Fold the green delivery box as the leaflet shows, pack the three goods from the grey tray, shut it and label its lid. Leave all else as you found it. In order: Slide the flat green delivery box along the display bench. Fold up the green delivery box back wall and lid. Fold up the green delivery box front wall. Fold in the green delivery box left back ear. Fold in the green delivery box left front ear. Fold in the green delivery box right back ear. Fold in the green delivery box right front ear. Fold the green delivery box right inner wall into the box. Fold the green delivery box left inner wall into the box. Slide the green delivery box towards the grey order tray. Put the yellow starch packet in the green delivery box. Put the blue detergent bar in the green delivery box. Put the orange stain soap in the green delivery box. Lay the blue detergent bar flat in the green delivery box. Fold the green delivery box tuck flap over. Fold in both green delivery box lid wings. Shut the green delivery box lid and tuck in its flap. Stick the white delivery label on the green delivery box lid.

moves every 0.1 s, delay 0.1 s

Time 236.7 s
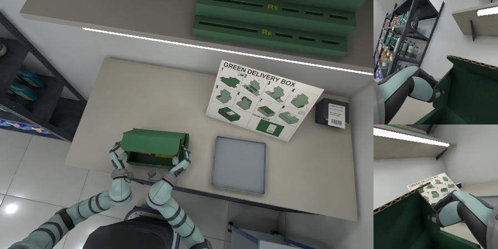C570 R498713299494530595597481513000t515535603i517546606m502543603e517740203 L442717306544526586585520451000t518465603i518455606m507456605e380739231

R496528482503498500500e496507466 L500521492500502500500e494504483
R497528487501498500500t503532479i497470481e498505472 Lt498466478i495533480m497512493e497501494
R497518493500498500500
R496506498i498471482m501494497
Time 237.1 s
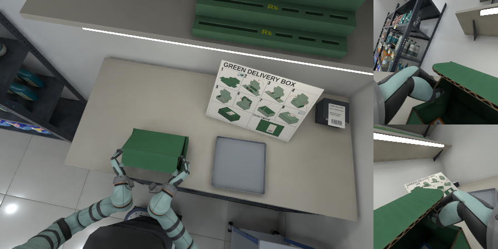C570 R498724291494525597597480512000t516535603i518546606m503543603e515743188 L442725302544524586585521451000t517466604i518455606m506457605e378742224

Li495531482
hold
Ri497469481
R497500501
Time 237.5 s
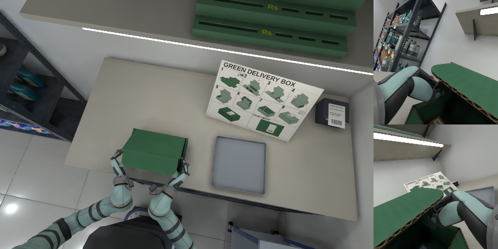C570 R498726291494524597597480512000t516535603i518546606m503542603e515743187 L441725302545524586584521451000t517466604i518455606m503458604e378742224

Lt498473485i496524488m501507496
Rt501532480i497470481m501495498 Lt498490496i499508497m500503499
L501500499t500501500i500499500m500499500
Lt500501500
L500499499t500502500i499499500m500498500
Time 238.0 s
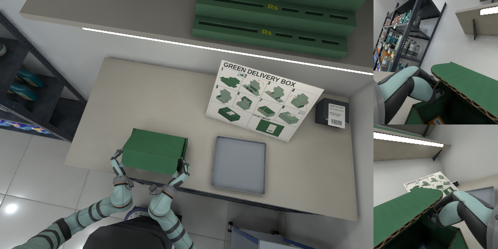C570 R498726291494524597597480512000t516535603i518546606m503543603e515743187 L441725302545524586584521450000t517467604i519453607m503457605e378742224

L500498498t499502500i499499500m500497500
L500498496t499506500i499496499m500494500
L498497489t497511500i500489498m500489500
Rt500532480i497470481 L494496480t497515500i499481497m500485500
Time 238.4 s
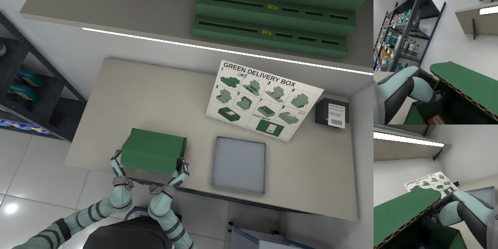C570 R497725291493525597597480512000t516535603i518545606m503543603e515743187 L441725301545525586584520450006t517470604i518449607m503454604e377742223

L485496473500501500500t497518500i499479495m500481500e488505470
L474495472t498519500i499483498m500481500e483504457
L460496488500501500500t499519501i500487501m500481501e478501456
L452498507499502499500t499519500i501488502m500482500e473496469
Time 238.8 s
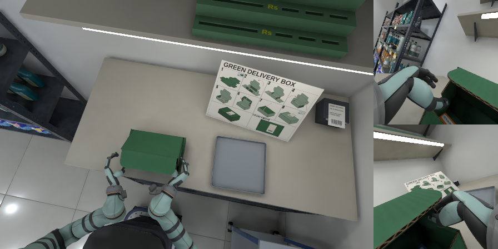C570 R497725291493525597597480512000t516535603i518545606m503542603e515743187 L435724291546525585583520449046t513489604i517427603m503433605e372744211

L465499519493508494500t500516498i501490501m500483500
L485499524486514489500t500509498
L495498525482517487500i500496499
L497498525482517486500e475488534
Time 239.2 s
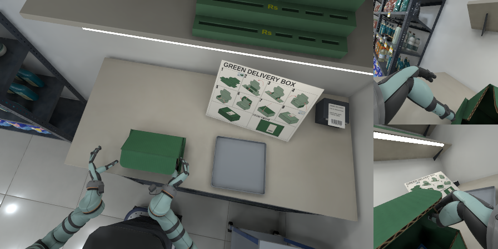C570 R497725291493525597597480513000t515535603i518545606m503543603e515743187 L421724298559530575577507437081t513509604i518413605m503412605e361741206

Rt499533480 L497498526482518486500
L497499526481518486500
L497499526481518486500
L499499526481518486500
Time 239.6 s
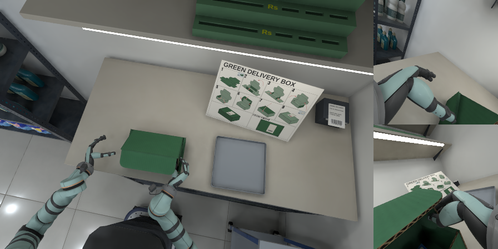C570 R497725291493525597597480513000t515534604i518545605m503542603e515743187 L421725309582533547555473421081t513510603i518411604m503410605e349734222

L505501526481518486500
L513504526481518486500
L518506526482518487500
L520506526482518487500
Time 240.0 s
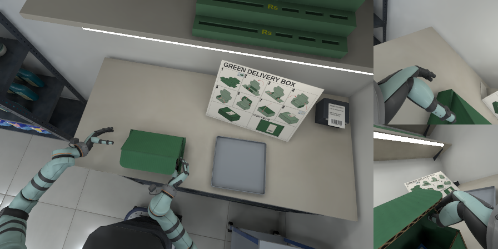C570 R497725291493525597597480512000t515534604i518545605m503542603e515743187 L424725319597522513524441423081t513510603i518411604m503410605e341720240

L522507526481518487500
Rt499533479i497470480m501496498 L525507523483517487500
L529504510490510492500
L533501496496504498500
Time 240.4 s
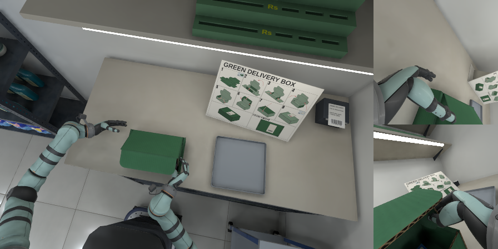C570 R497725291493525597597480512000t515534604i518545605m503543603e515743187 L434728330599502483491421439081t513510603i518411604m503410605e352714257

L533500490
L532500490501499500500
L523501489505499499500
L513503488508500499500
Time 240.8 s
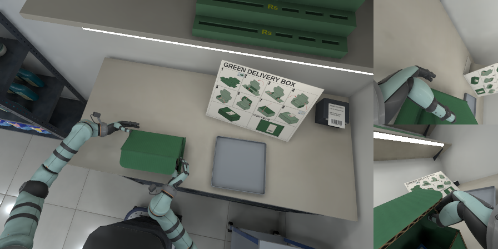C570 R497725291493525597597480512000t515534604i518545605m504543603e515743187 L448729327598499480487420442081t513510603i518411604m503410605e360715260

L505502492506500499500
L502500496
hold
hold
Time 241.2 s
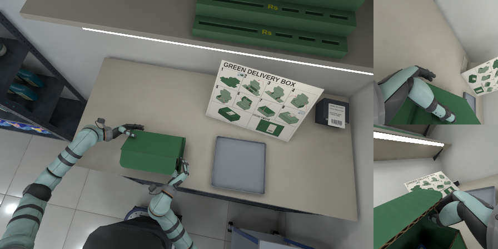C570 R497725291493525597597480512000t515534604i518545605m504543603e515743187 L451730324598499480486425436081t513510603i518411604m503410605e361718258

hold
hold
hold
Rt498533479m500497498
hold
hold
hold
hold
hold
hold
hold
hold
hold
hold
hold
Rm500497499
hold
hold
hold
hold
hold
hold
hold
hold
hold
hold
hold
Rt498533479i497469479m500498499
hold
hold
hold
hold
hold
hold
hold
hold
hold
hold
hold
Rm500499500
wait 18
Rt498522489i498478488m500499500 L496499496501499500500
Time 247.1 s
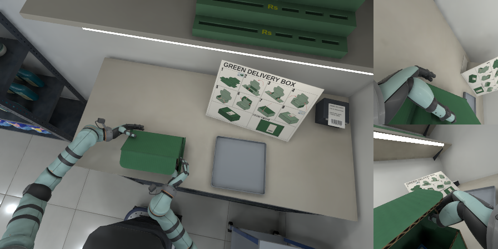C570 R497725291493525597597480513000t514534604i518545605m504543604e515743187 L451730324598499480486425436081t513510603i518411604m503410605e361718258

R499500498t499506498i500494498m500499500 L492499494500497500500
Rt500499500i500501500m500501500 L490498492500497500500
R499499498t500499500i500501500m500502500 L491498492500497500500
R499498497t499498500i499501500m500503500 L495499495e497504494
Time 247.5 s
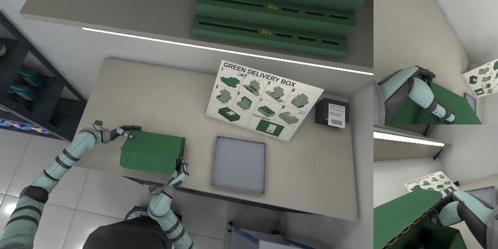C570 R497726291492525597597480513000t515533604i518546606m504544604e515743187 L449730322599499483488425435081t513510603i518411604m503410605e357719255

R499498496i500502500m500503500
R499498489t499493500i500507499m500507500e494502489
R499497479500499500500t499488500i500514498m500513501e492502477
R501495467499495500500t499484500i500516499m500516501e506499467 L499498498
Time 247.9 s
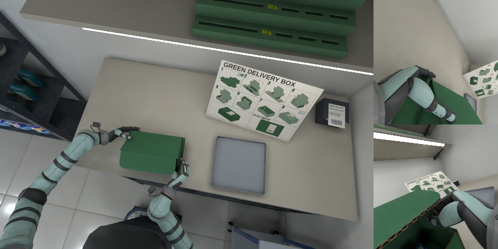C570 R496725289492525596597480513006t514530604i518550606m504548604e514743184 L447730321599499485490424435081t514511603i518411604m503410605e356720254

R507493462498490499500t499482500i500517500m500518501e528492463 Lt498500500
R528495474496484499500t500481500i500516500m500519500e557480468
R544494491494478499500t500481500i500517500m500519500e575467476
R538488505492474498500t500481500i500517500m500519500e580456495
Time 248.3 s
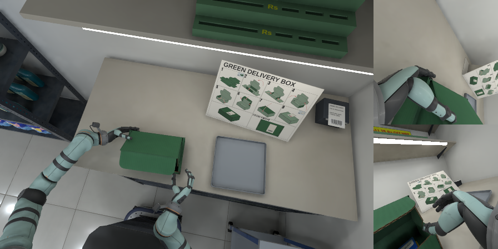C570 R501724275478529593594480528047t513510605i518570605m504569605e526739169 L447730321599499485489425435081t513511603i518411604m503410605e356720253

R525482513491472497500t500485499i500513499m500514500e579443514
R517480517491472497500i500507499e575429523
R512479517491473497500e564418528
R496471518488479493500e547418544
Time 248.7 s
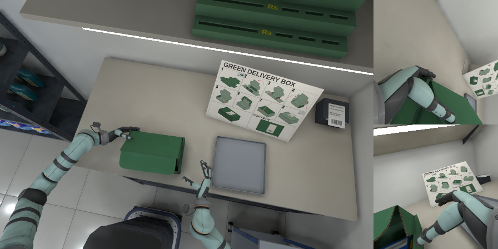C570 R512718280444541572573483566080t513491604i518587605m504588605e560715172 L447730321599499485489424435081t513511603i518411604m503410605e356720253

R479462519486485487500m500501500 Lt498499499
R468459520484487483500
R462460519483488482500 Lt499499499
R455469515483488482500 Lt499499500
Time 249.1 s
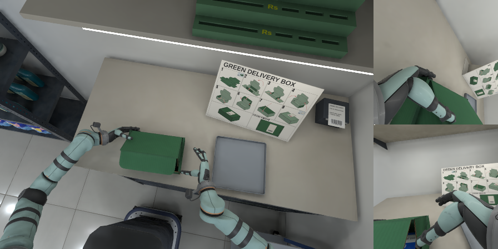C570 R505704288437563545551489586080t513489603i518589604m504589605e574684196 L447730321599499485490424435081t513510603i518411604m503410605e356720253

R448481510484487481500 Lt499497501
R443490506484487481500 Lt499496501
R440495504484487481500 Lt499495501
R439497504484488481500 Lt499496501
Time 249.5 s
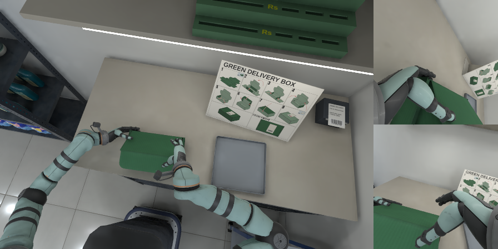C570 R485697292452586516532500595080t513489603i518589604m504590605e562672227 L447730321599499485489424435081t513508603i518411604m503410605e356720253

R441499504485488482500 Lt499496501
R448507504488491487500 Lt499497501
R457513503492494492500 Lt498499500
R474510501496497496500 Lt498501499
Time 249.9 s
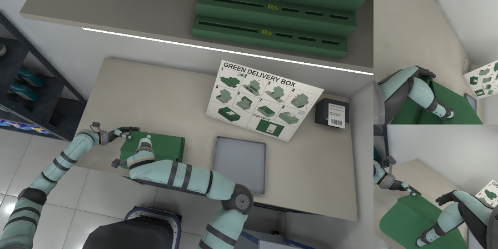C570 R460699294476596489518516597080t513489603i518589604m504590605e537662251 L447730321599499485489424435081t514505604i518411604m503410605e356720253

R489504499499499499500
R497501499
Lt498500500
hold
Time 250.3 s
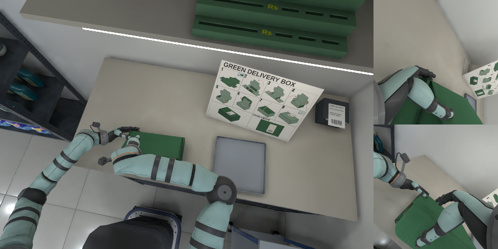C570 R453702295480597484516519597080t513489603i518589604m504590605e529662255 L447730321599499485489424435081t513505603i518411604m503410605e356720253

hold
hold
Lt499500500
R502498498 L502498498
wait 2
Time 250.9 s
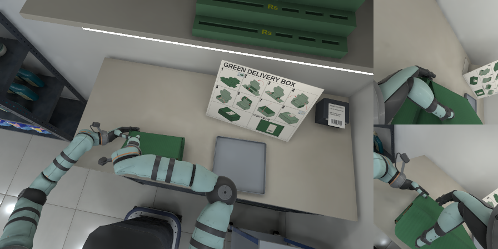C570 R453702295480597485516519597080t513489603i518589604m504590605e529662254 L447730321599499485489424435081t513505604i518411604m503410605e356720253

R501499499
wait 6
Lt499500500
Lt499500500
Lt499500500
Lt500499500
Lt500499500
Lt500499500
Lt500501500
Lt500501500
hold
Lt499500500
hold
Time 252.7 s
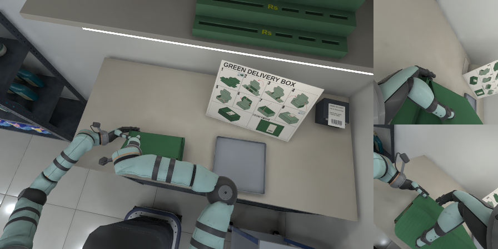C570 R453702295480597485516519597080t513489603i518589604m504590605e529662254 L447730321599499485489424435081t514506604i518411604m503410605e356720253

hold
hold
hold
hold
Lt498500500
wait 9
R500507498t500509501i500496501m500496500 L499499496502499500500
R500515497501499499500t500514501i500491501m500491500 L498499494503498500500
R500519496t500515501i500488501m500488500
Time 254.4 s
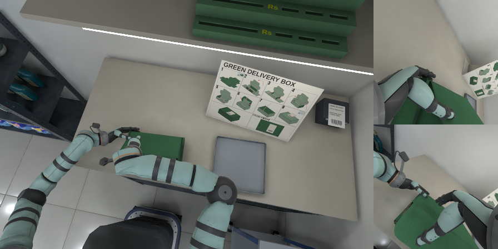C570 R453705295480597485516519597080t513494604i518586605m504587605e529663254 L447730320599499486490425434081t514506604i518411604m503410605e355720253

R500519496503499500500t500513500i500489500m500489500
R500518495510499499500t500513500i500490500m500488500e502520498 L500499498501500500500t497499499
R500516495516500498500t500512500i500490500m500495500
R500511496517500498500t500501500i500489500m500503500 Lt500503500
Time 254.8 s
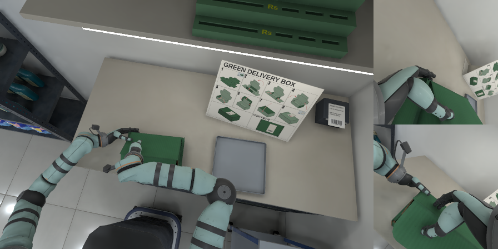C570 R453713293482598495515508599052t513508605i518572606m504574605e530670254 L446730320599500486491426433081t512505603i518411604m503410605e354721252

R500507499516500498500t500509500i500499500m500499500 Lt501504501
R500505501515500498500
R500503501514500498500t500510499i500502499m500495499 Lt501502500
R501502501513500498500m500497500
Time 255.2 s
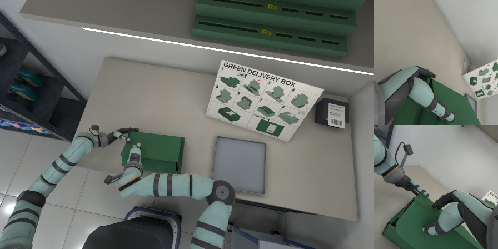C570 R453716294485597518514485598046t513512605i518568606m504573605e530675253 L446730320599500486490427433081t512509604i518411604m504410605e355721251

R501502502513500498500i500499500
R501502502512500498500
R501502502511500499500 Lm499502501
R501502502507500499500t500504500
